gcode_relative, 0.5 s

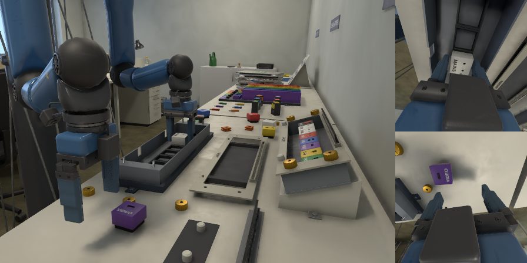R 370 -410 868, 0 0 -100, 0 -100 0, 94. L 355 68 835, 0 0 -100, 100 0 0, 57. Base. Camera 664 -803 1118, -27 92 -27, 96 28 2

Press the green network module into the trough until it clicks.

T1 G91 G1 X0.1 Y-0.1 Z-0.5
T2 G91 G1 X0.1 Y2.0 Z23.3 A0.0 B0.0 C0.0 S65.6
